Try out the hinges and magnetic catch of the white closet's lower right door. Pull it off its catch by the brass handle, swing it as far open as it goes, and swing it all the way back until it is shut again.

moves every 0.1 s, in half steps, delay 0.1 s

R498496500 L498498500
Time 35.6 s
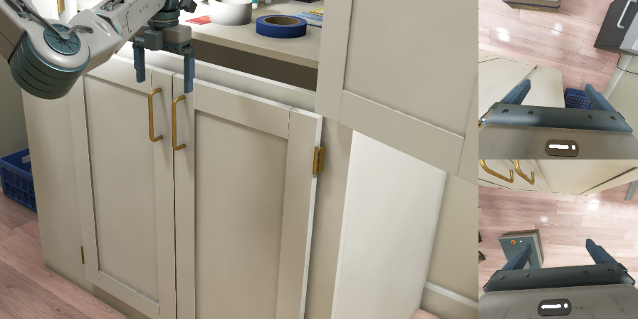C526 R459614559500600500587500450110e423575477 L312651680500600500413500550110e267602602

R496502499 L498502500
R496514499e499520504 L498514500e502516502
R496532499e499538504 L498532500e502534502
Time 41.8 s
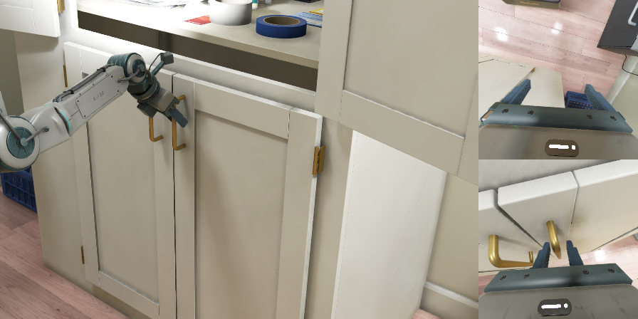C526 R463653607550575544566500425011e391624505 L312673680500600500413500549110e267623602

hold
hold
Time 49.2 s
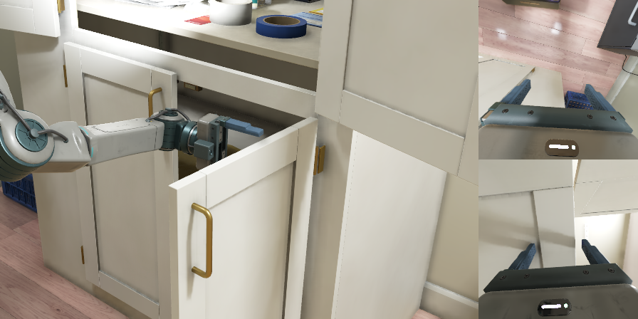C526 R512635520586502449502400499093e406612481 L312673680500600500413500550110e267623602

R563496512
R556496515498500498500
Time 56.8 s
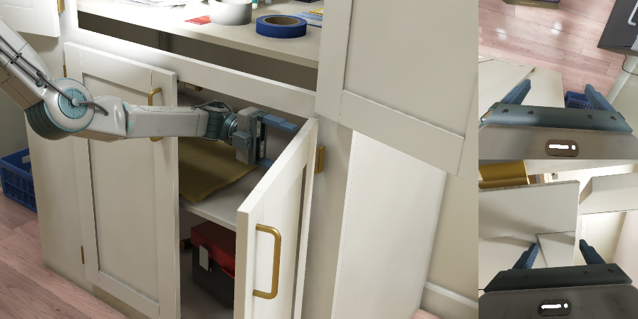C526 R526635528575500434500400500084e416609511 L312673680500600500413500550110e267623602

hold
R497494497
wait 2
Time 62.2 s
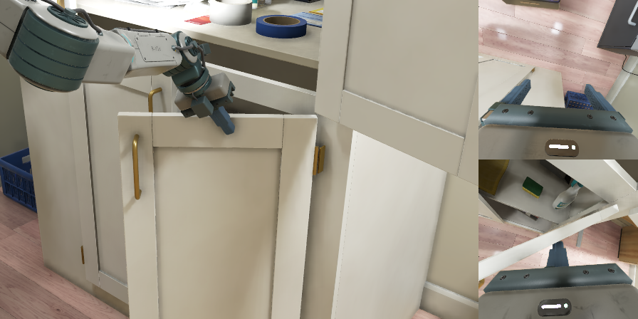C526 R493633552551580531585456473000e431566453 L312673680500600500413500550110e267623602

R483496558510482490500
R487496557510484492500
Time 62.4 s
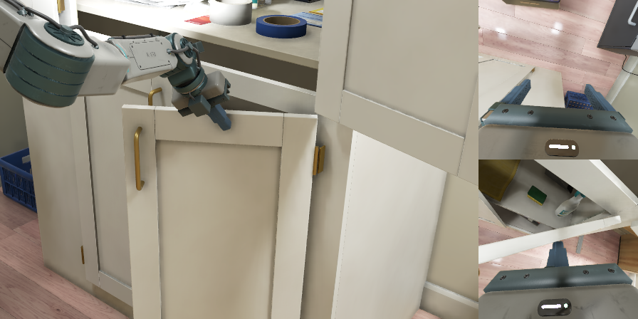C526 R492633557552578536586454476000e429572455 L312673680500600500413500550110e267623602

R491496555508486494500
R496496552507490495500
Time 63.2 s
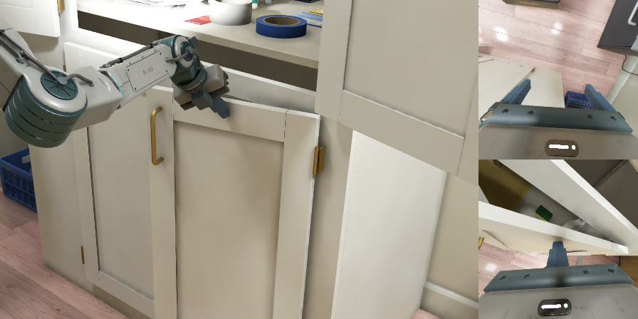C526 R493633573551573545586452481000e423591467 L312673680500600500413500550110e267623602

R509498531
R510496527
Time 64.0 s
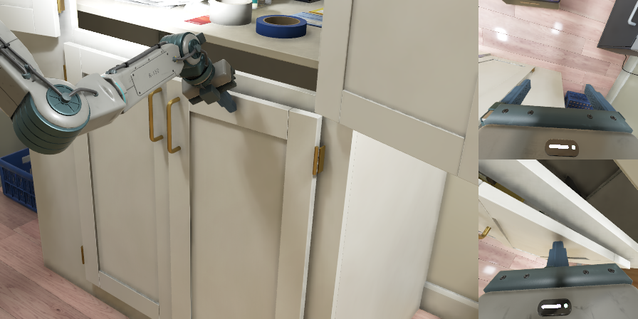C526 R497633581551573545586452481000e421599478 L312673680500600500413500550110e267623602

R505496507
R501496504
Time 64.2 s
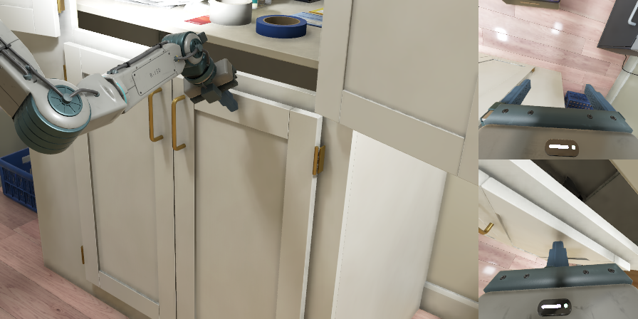C526 R497633582551573545586452481000e421599480 L312673680500600500413500550110e267623602

R500496502
hold
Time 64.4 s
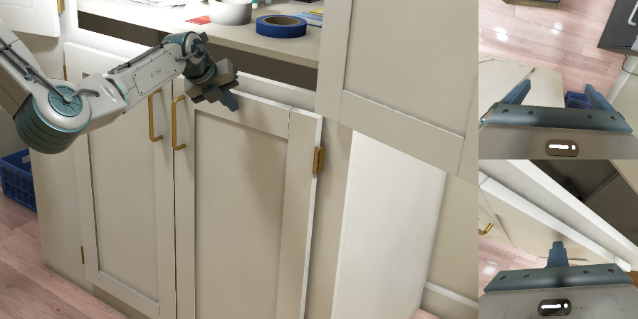C526 R497633582551573545586452481000e421599480 L312673680500600500413500550110e267623602

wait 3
R492494490500500500540
R482492479500500500540
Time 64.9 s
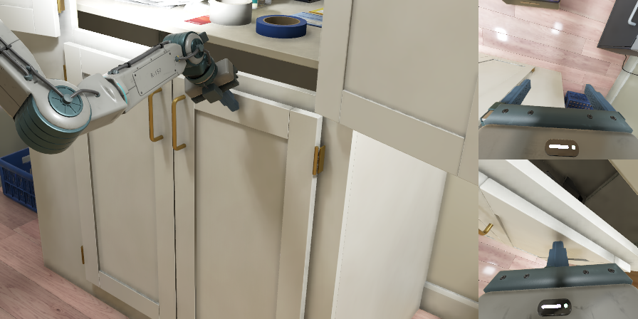C526 R497633582551573545586452481000e421599480 L312673680500600500413500550110e267623602

R468488462500500500540
R455486447500500500540
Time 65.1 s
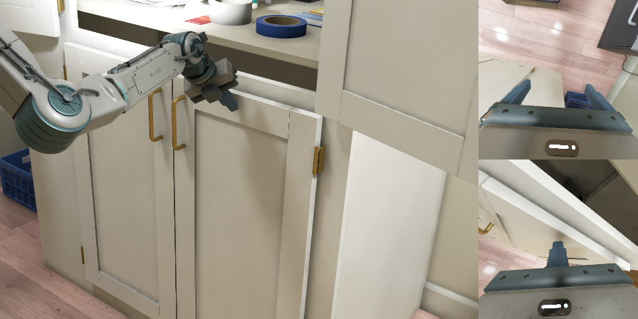C526 R496633580551573545586452481014e422597475 L312673680500600500413500550110e267623602

R442480429500500500540
R434478421500500500540
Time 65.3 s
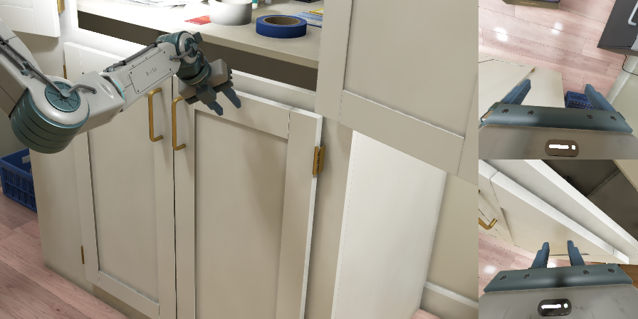C526 R492632575551573545585452480054e423591467 L312673680500600500413500550110e267623602

R433478423500498500540
R439482433500498500526
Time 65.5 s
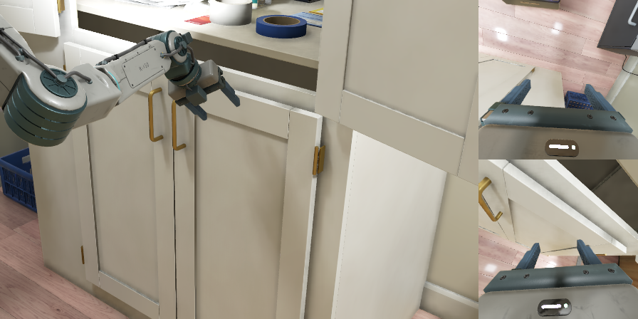C526 R486630568552573545585452480094e426579456 L312673680500600500413500550110e267623602

R454486449
R467490466
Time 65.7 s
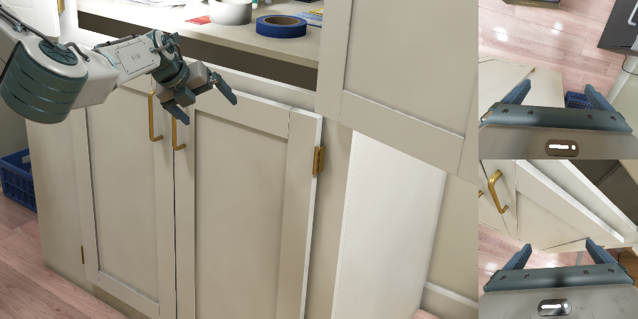C526 R481629561552573545585451481110e430566451 L312673680500600500413500549110e267623602

R481494483
R490496491
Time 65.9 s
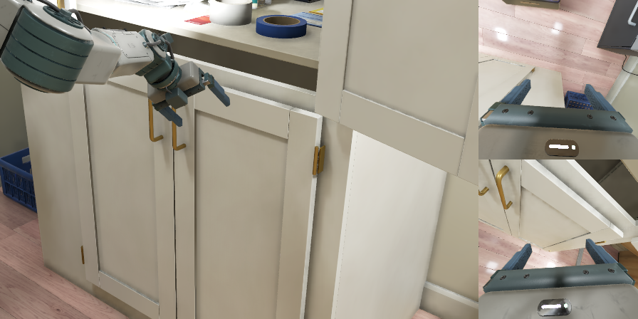C526 R479628559551573545585452481110e432558450 L312673680500600500413500549110e267623602

hold
hold
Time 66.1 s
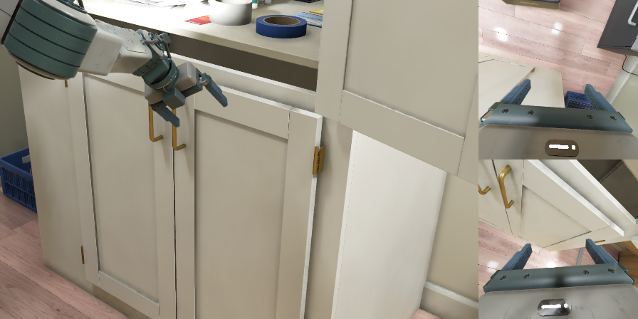C526 R479628559551573545585452481110e432557450 L312673680500600500413500550110e267623602

hold
hold
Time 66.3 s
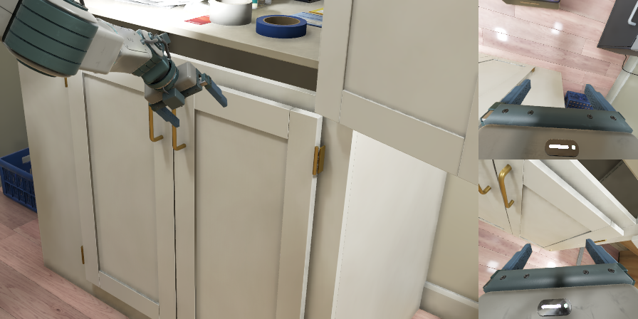C526 R479628559551573545586452481110e432557450 L312673680500600500413500550110e267623602

hold
hold
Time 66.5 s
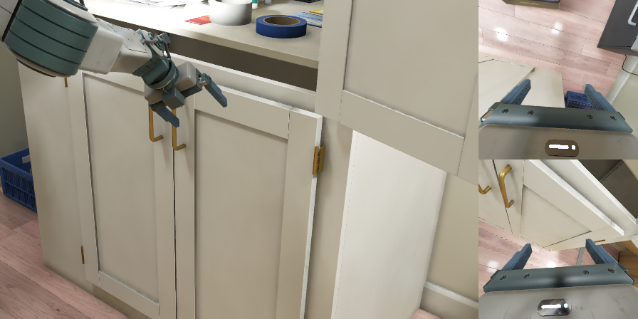C526 R479628559551573545586452481110e432557450 L312673680500600500413500550110e267623602

hold
hold
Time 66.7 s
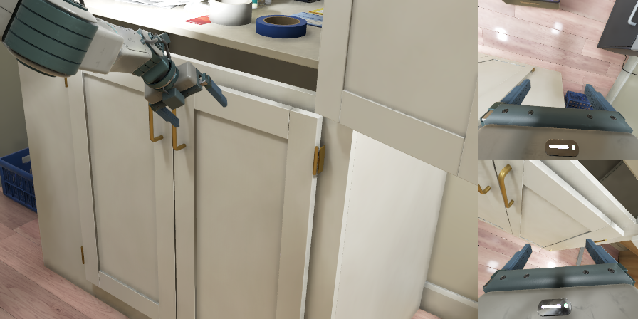C526 R479628559551573545586452481110e432557450 L312673680500600500413500550110e267623602

hold
hold
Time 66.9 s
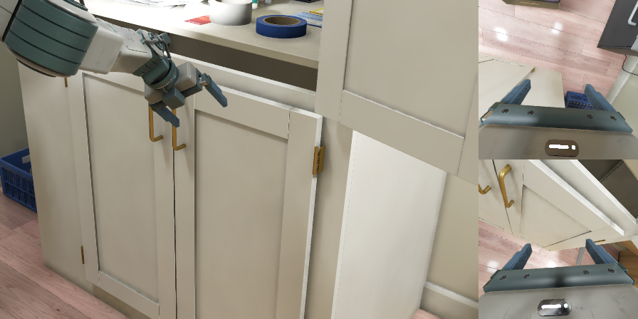C526 R479628559551573545586452481110e432557450 L312673680500600500413500550110e267623602

done
